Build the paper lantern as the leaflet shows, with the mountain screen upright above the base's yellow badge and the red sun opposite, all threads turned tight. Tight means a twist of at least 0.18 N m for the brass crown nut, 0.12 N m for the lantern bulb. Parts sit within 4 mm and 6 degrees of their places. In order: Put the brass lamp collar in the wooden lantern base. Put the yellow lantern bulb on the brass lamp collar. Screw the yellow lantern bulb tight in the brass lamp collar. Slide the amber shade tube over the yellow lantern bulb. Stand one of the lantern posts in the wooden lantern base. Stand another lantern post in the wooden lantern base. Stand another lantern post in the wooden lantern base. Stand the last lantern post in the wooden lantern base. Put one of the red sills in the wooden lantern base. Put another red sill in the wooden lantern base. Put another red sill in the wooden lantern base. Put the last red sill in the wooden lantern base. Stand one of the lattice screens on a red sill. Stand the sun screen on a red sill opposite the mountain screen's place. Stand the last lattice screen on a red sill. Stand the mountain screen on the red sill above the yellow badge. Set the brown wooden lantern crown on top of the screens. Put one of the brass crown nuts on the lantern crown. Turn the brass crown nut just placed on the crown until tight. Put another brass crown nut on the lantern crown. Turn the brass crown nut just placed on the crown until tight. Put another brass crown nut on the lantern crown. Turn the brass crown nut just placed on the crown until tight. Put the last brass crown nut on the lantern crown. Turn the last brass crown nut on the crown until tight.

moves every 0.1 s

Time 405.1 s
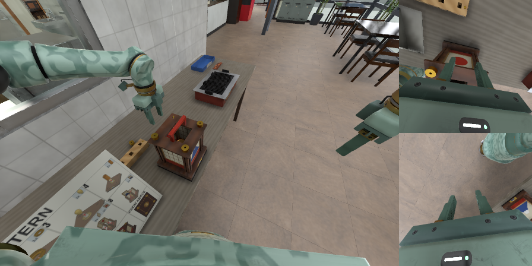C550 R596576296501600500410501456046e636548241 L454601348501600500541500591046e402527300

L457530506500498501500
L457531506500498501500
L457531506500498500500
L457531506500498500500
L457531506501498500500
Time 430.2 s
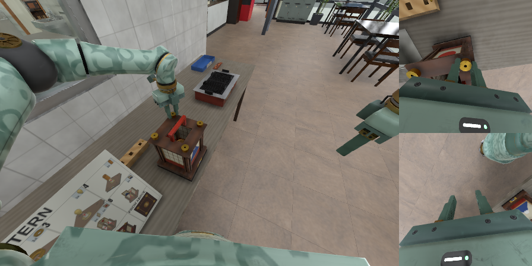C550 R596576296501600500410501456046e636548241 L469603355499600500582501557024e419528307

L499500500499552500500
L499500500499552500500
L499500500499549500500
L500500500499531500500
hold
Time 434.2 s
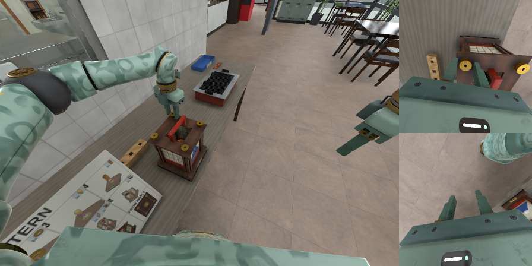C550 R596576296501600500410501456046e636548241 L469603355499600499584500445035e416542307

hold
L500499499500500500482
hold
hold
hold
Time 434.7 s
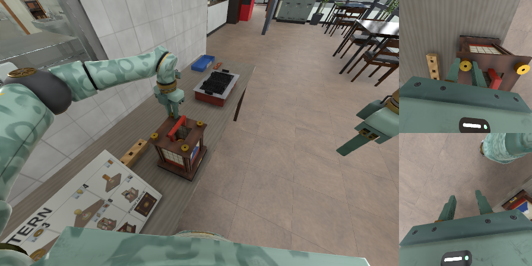C550 R596576296501600500410501456046e636548241 L469603355499600499584500445026e416542307

L499499500500504500500
L499499500500522499500
L500500500500541499500
L500500499500550500500
L500500499500552500500
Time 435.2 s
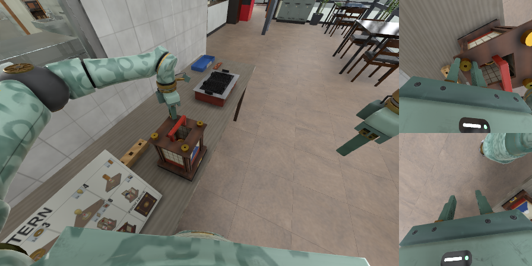C550 R596576296501600500410501456046e636548241 L469603355499600500536500407026e416540307

L500500500499552500500
L500500500499552499500
L499500500499552499500
L499500500499552499500
L499500500500552500500
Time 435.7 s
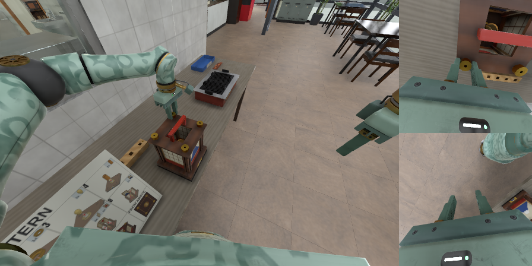C550 R596576296501600500410501456046e636548241 L469603355499600499442499418026e416537307

L499500500500551500500
L500500500500551500500
L500500500500552500500
L500500500499552500500
L499500500499552500500
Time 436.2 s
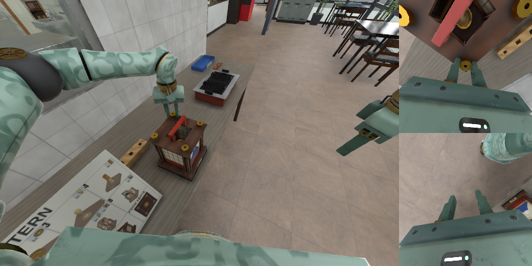C550 R596576296501600500410501456046e636548241 L469603355499600499400499502026e417534308

L499500500500552499500
L500500500500552499500
L500500500499552499500
L500500500499552500500
L500500500500552499500
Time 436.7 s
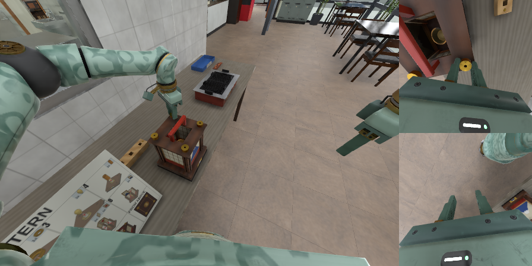C550 R596576296501600500410501456046e636548241 L469603355499600499447500585026e418531308

L500500500500552499500
L500500500499552499500
L500500500499548500500
L500500500500530500500
L500500500500511500500
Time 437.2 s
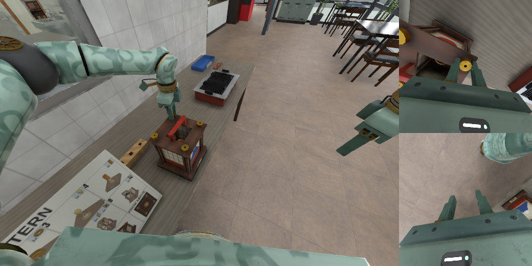C550 R596576296501600500410501456046e636548241 L469603355499600500518501598026e419530307

hold
hold
L500500500500480500510
L500499500500460500509
L500499500500453500500
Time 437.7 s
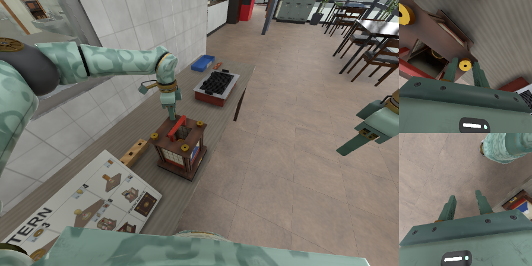C550 R596576296501600500410501456046e636548241 L469603355499600499491501600035e418530307

L499499499500453500500
L499499499501453500500
L500500499501453501500
L500500500500453501500
L501499500500456500500
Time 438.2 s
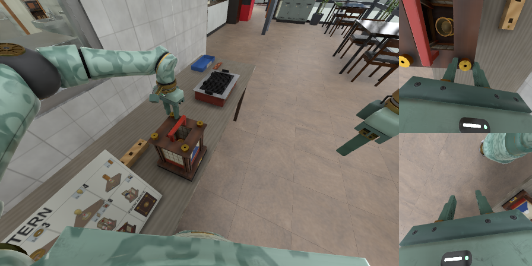C550 R596576296501600500410501456046e636548241 L469603355499600499417500555035e418532307

L500500499500473500500
L499500499
L500499500500499500500
hold
hold
hold
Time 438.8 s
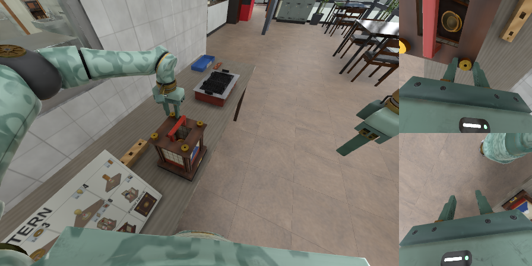C550 R596576296501600500410501456046e636548241 L469603355499600499406500534035e418533307

L500500499500500500482
hold
L500500500
hold
L500500500500511500492
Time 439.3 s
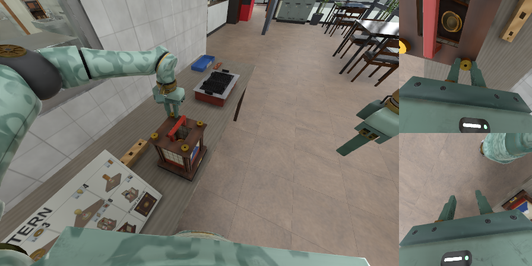C550 R596576296501600500410501456046e636548241 L469603355499600499406500534024e418533308

L500500500500532500500
L500500500500546500500
L500500500500550499500
L500501500500551499500
L500501500499552499500
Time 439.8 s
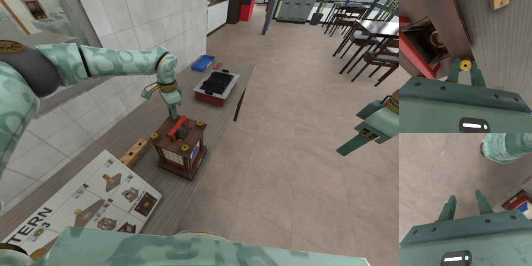C550 R596576296501600500410501456046e636548241 L469603355499600500450500586024e418531308

L500501500499551499500
L499501500499551499500
L499501500499544500500
L500500500500489500500
hold
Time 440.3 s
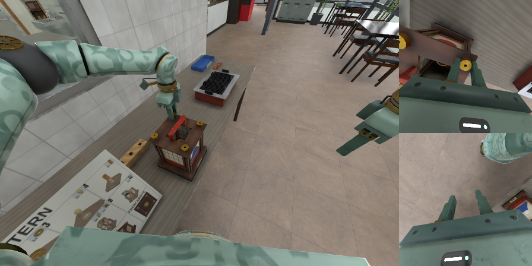C550 R596576296501600500410501456046e636548241 L469603355499600500515501599025e419530308

hold
hold
hold
L500500500500522500500
L500500500500545500500
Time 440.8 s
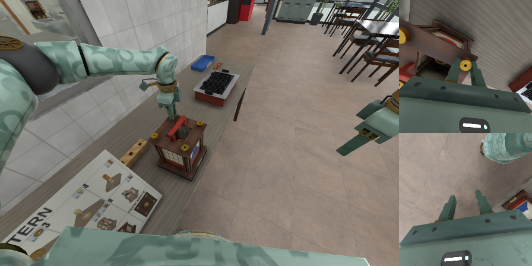C550 R596576296501600500410501456046e636548241 L469603355499600499528501596025e419530307

L500500500500554500500
L500500500499552499500
L500500501499534500500
L500499501500513500500
hold
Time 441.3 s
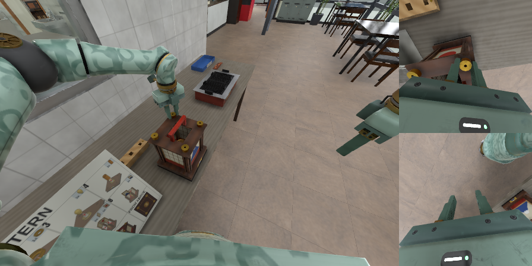C550 R596576296501600500410501456046e636548241 L469603355499600499577501563026e419529307

hold
L500500500500500500500
hold
hold
hold
L500500500500500500500
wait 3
L500500500500500500520
hold
hold
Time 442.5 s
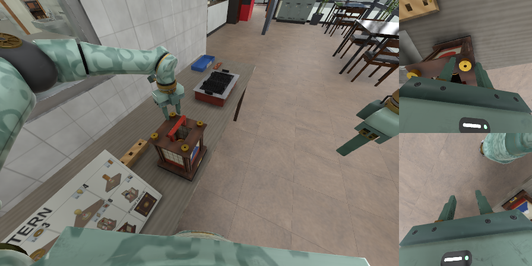C550 R596576296501600500410501456046e636548241 L469603355499600500578501563046e419529307

hold
hold
L499493499500499500500
L499483498
L493477495
L485477490
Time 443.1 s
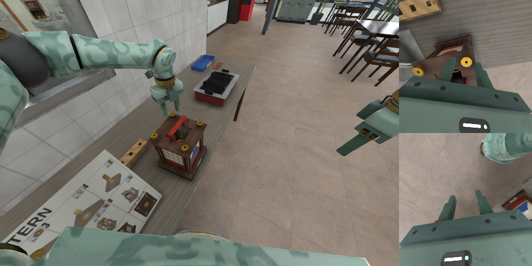C550 R596576296501600500410501456046e636548241 L468597354499600500577501564046e417525306

L475481484
L465485479
L460487476
L459487475
L459487475
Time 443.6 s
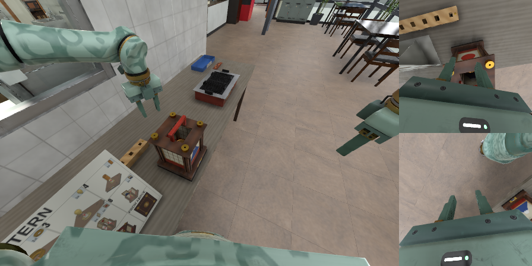C550 R596576296501600500410501456046e636548241 L450589343499600500577500564046e398519295

L459488475
L460488476
L462488477
L467491479
L474493484
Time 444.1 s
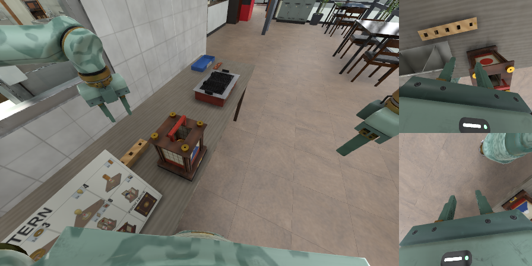C550 R596576296501600500410501456046e636548241 L431583331500600500577500564046e380519279

L484495490
L494498496
hold
hold
hold
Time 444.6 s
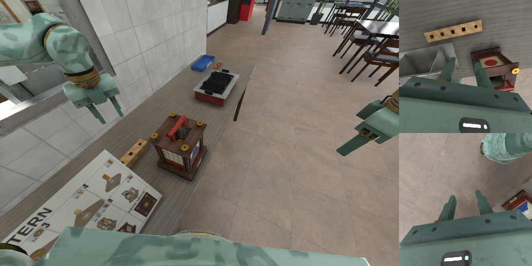C550 R596576296501600500410501456046e636548241 L426581328499600500577501564046e377519275

hold
hold
hold
hold
hold
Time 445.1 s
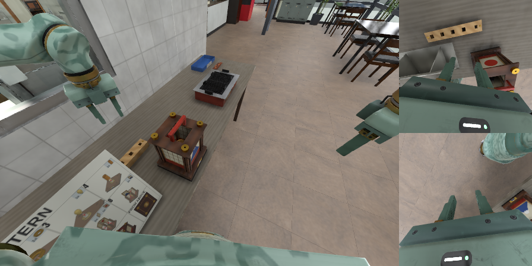C550 R596576296501600500410501456046e636548241 L426581328499600499577501564046e377519275

hold
hold
hold
hold
hold
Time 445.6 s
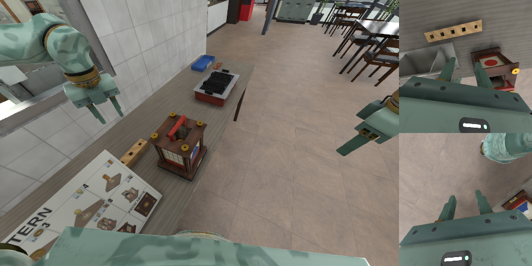C550 R596576296501600500410501456046e636548241 L426581328499600499577501564046e377519275

done
